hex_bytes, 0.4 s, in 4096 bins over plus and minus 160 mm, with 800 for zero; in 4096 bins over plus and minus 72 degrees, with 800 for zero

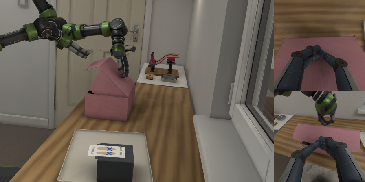R -227 284 1588, 83 53 18, 21 0 -98, 0, tips 0 -5 146, 12 6 147, -12 8 147. L -33 367 1578, 27 96 -7, -24 0 -97, 0, tips 0 4 145, 12 -6 146, -12 -5 146. Base. Camera 555, 2 27 96, 100 -9 0

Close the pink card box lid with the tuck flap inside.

7AA84E9677F282B805FEE80087C7C18007B17CF8007B87D97EE8038137FD80380EFF08008008008008008008007F3802800800800
